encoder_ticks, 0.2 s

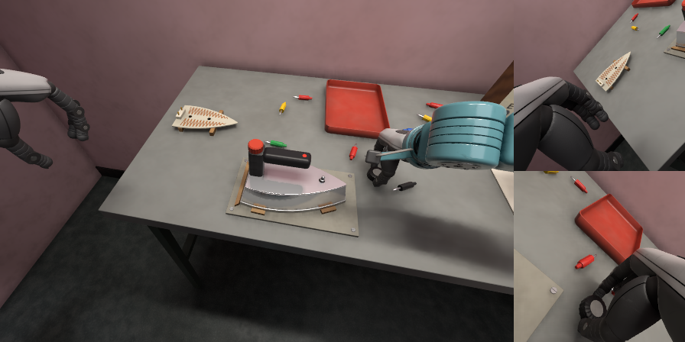R joints 104 68 -98 133 45 -80 88, 501 -287 815, 0 0 -100, 96 -29 0, 18, tips 15 24 124, 15 69 125, 6 45 63. L joints 79 62 -36 128 78 -90 32, 489 246 961, 1 0 -100, -91 42 -1, 42, tips 15 -18 124, 24 -75 125, 6 -75 125. Torso joints 159. Base. Camera 212 -8 1205, 63 -7 -77, -10 -99 0
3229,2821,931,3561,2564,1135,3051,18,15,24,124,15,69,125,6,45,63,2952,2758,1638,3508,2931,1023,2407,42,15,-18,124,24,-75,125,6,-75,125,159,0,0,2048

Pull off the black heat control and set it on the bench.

3229,2821,931,3560,2564,1136,3050,19,15,23,124,15,70,125,6,45,63,2953,2758,1638,3507,2931,1023,2407,43,15,-18,124,24,-76,125,6,-75,125,159,0,0,2048
